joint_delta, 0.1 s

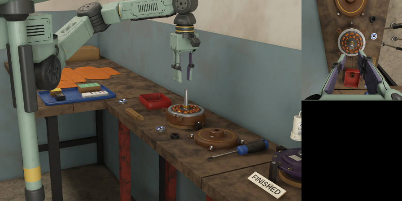R joints -28 110 79 98 68 98 37, 667 -208 968, 1 0 -100, -93 36 0, 34. Torso joints 603. Base. Camera -400 -1068 1282, 69 66 -28, 69 -72 0

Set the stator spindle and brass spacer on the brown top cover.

R521484524516518474474500
